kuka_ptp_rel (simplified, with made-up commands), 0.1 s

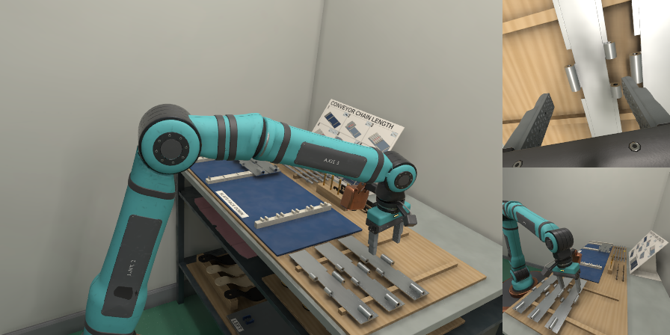R joints -7 11 94 3 67 -107, 785 99 93, 13 6 -99, -91 -39 -15, 78. Camera 265 -774 705, 14 90 -40, 99 -13 7

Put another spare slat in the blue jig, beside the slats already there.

; hold
